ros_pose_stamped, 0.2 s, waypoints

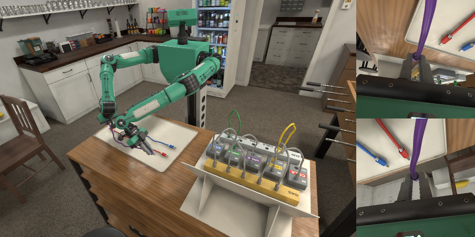R 681 -202 101, -12 -59 -80, 98 -22 1, 14. L 734 222 105, -12 59 -80, -98 -21 -1, 14. Base. Camera 1184 752 775, -66 -49 -57, -56 82 -5
right_pose: {position: {x: 0.6811, y: -0.2023, z: 0.1005}, orientation: {x: 0.741, y: 0.590, z: -0.246, w: 0.204}}
right_gripper: {position: 0.0136}
left_pose: {position: {x: 0.7337, y: 0.2219, z: 0.1053}, orientation: {x: -0.738, y: 0.594, z: 0.246, w: 0.202}}
left_gripper: {position: 0.0136}
base: {forward: 0.0000, left: 0.0000, turn_left: 0.000}

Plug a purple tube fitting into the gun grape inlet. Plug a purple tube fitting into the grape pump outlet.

right_pose: {position: {x: 0.6599, y: -0.1962, z: 0.1282}, orientation: {x: 0.787, y: 0.557, z: -0.214, w: 0.156}}
right_gripper: {position: 0.0000}
left_pose: {position: {x: 0.7361, y: 0.2154, z: 0.1321}, orientation: {x: -0.777, y: 0.572, z: 0.209, w: 0.159}}
left_gripper: {position: 0.0000}
base: {forward: 0.0001, left: -0.0002, turn_left: 0.000}
